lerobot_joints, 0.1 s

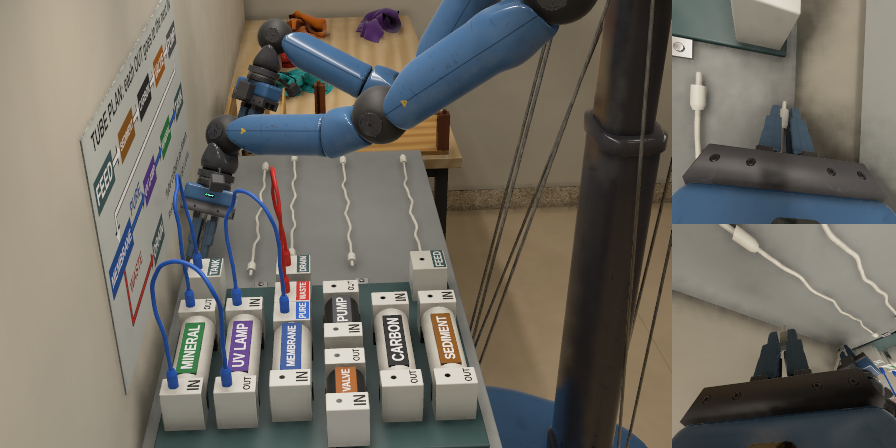R joints 17 20 95 27 -99 -55, 599 -274 114, 35 35 -87, -71 70 0, 13. L joints -26 43 38 -33 -81 -63, 666 64 30, 27 46 -84, 96 -13 23, 13. Torso joints 726. Base. Camera 423 1472 848, -1 -88 -48, -100 2 -3
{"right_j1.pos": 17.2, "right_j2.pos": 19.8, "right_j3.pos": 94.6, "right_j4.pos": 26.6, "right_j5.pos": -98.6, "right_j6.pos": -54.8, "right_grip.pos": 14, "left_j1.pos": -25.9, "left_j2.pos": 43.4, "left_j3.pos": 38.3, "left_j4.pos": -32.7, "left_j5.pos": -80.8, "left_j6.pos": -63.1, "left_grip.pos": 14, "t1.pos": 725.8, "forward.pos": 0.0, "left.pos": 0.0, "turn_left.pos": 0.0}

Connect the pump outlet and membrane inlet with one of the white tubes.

{"right_j1.pos": 16.7, "right_j2.pos": 19.2, "right_j3.pos": 95.6, "right_j4.pos": 26.5, "right_j5.pos": -98.7, "right_j6.pos": -54.1, "right_grip.pos": 0, "left_j1.pos": -25.9, "left_j2.pos": 42.7, "left_j3.pos": 40.5, "left_j4.pos": -32.6, "left_j5.pos": -82.0, "left_j6.pos": -63.8, "left_grip.pos": 0, "t1.pos": 725.8, "forward.pos": 0.0, "left.pos": -0.1, "turn_left.pos": 0.0}
